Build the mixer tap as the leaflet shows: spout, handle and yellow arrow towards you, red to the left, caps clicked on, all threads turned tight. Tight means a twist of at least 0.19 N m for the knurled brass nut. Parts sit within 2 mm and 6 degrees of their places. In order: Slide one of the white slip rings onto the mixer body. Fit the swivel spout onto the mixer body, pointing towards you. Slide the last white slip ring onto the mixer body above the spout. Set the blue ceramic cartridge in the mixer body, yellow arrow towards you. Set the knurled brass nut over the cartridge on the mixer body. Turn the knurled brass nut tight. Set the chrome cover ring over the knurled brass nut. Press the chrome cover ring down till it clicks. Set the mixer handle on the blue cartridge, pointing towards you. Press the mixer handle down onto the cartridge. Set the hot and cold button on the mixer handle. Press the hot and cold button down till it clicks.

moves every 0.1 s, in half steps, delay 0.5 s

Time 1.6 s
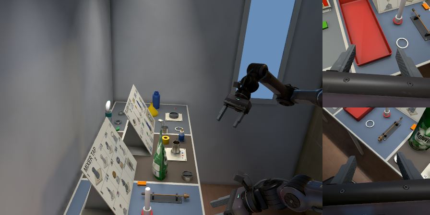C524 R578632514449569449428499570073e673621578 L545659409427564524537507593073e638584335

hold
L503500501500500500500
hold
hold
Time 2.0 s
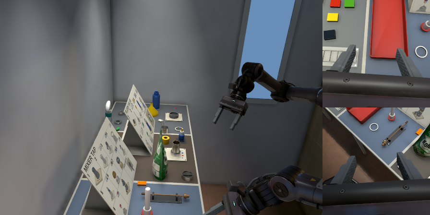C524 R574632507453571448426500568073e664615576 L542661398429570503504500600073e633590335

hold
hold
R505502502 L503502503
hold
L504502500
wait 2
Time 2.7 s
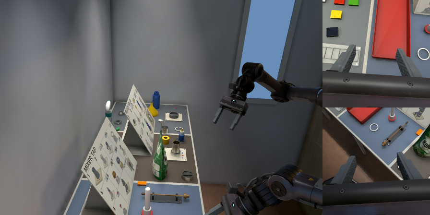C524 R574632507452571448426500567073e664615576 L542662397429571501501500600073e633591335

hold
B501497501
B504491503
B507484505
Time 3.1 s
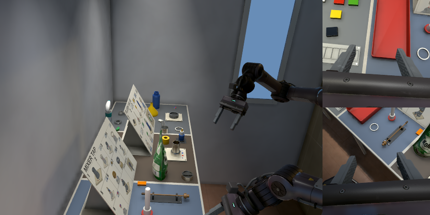C524 R574632508452571448426500567073e664616576 L542662397429571501501500600073e632591335

B509477507
B511471509
B514465511
B517460513
B519456515
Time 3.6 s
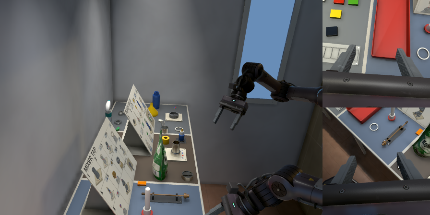C524 R574632508453571448426500567073e663616577 L543662398429571501500500600073e633591337

B520452516
B522447517
B523443518
B525440519
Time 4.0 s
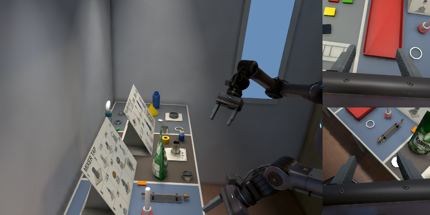C524 R572632519454571446424500565073e660616590 L544662408429571499498500600073e636591349

B526438520
B527437521
B527436521
B527435521
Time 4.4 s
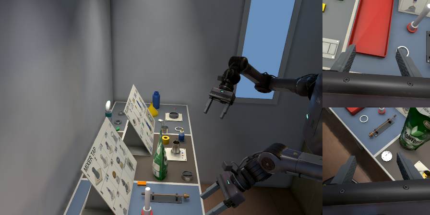C524 R567632536457571444421500561073e652616611 L545662423429571495493500600073e639591369

B527436521
B527437521
B526438520
B525440519
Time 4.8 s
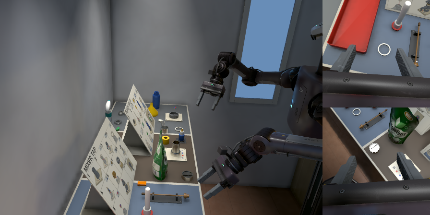C524 R561632558460571441417500556073e640616638 L545662444430571491487500599073e643591396

B524443519
B522446518
B520450516
B519455514
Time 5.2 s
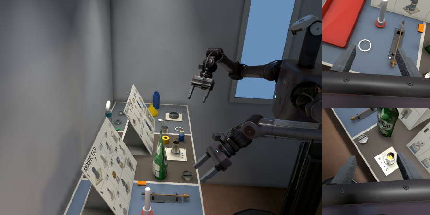C524 R552632580464571439414500551073e626616665 L544662466431571486480500598073e645591424

B517460513
B514465512
B512471510
B510477508
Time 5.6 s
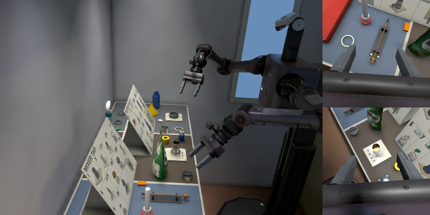C524 R543632600468571437411500546073e612616689 L542662485432571482474500597073e645591449

B507483505
B504489503
B501495501
hold
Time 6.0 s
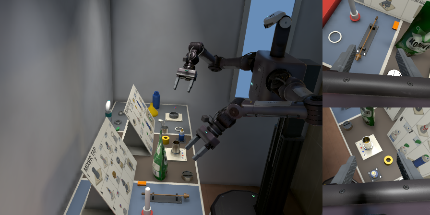C524 R536632613471571436409500542073e602616705 L540662499432571479470500595073e645591467

hold
hold
hold
hold
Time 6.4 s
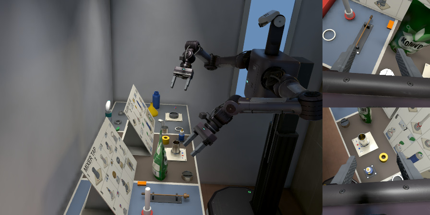C524 R533632619472571435408500540073e597616712 L538662505433571478469500595073e644591475

hold
hold
L500516474
L497534443499500503500
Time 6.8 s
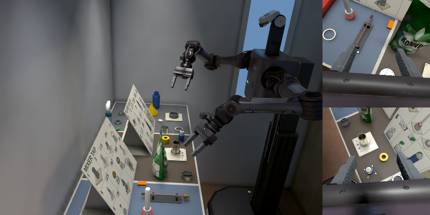C524 R534632619472571435408500540073e597616712 L539662504433571478469500595073e644591475

L497544422
L495548412499500503500
L495550407500500504500
L495552407
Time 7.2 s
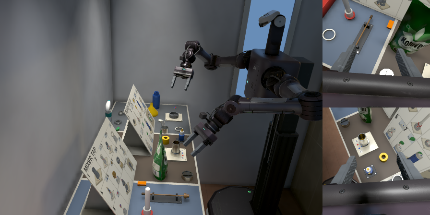C524 R533632619472571435408500540073e597616712 L539662504433570478469500595073e644591475

L496552409499500503500
L495554412499500503500
L494556414499500503500
L492556421499500503500
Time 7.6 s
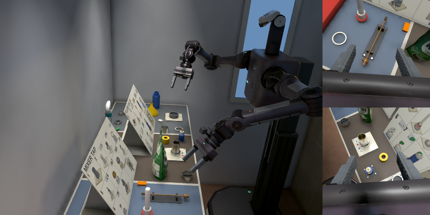C524 R533632619472571435408500540073e597616713 L537672486432569477468500595073e647587475

L492550436
L495538455
L499520477
L502506495
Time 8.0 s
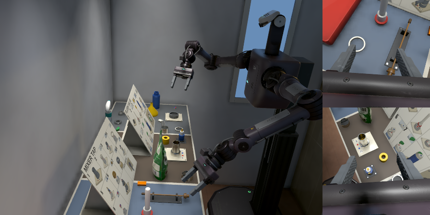C524 R533632619472571435408500540073e597616713 L535684465430568477469500595073e645590475

hold
hold
L483524496498500501500
L468546491
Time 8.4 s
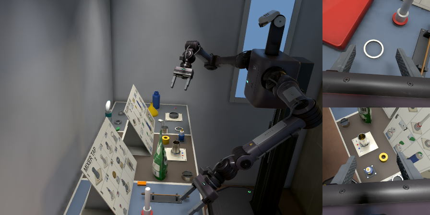C524 R533632619472571435408500540073e597616713 L533694452430567477469499595073e641598475

L466552490
L473546491
L483538496
L493530499
